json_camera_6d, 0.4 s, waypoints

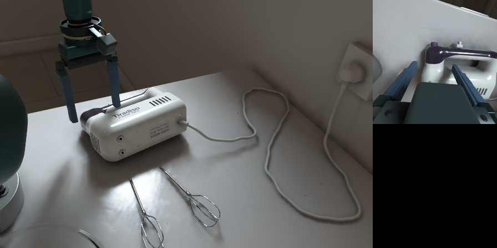R -178 -31 739, 2 85 53, 80 -34 50, 80. Camera 534, 9 -76 -64
{"arm": {"position": [-0.178, -0.031, 0.739], "rotation": [-0.602, -0.415, 0.682, 0.798, -0.335, 0.500], "gripper": 0.080}}

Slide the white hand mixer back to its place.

{"arm": {"position": [-0.173, -0.092, 0.691], "rotation": [-0.593, -0.414, 0.690, 0.805, -0.328, 0.495], "gripper": 0.080}}
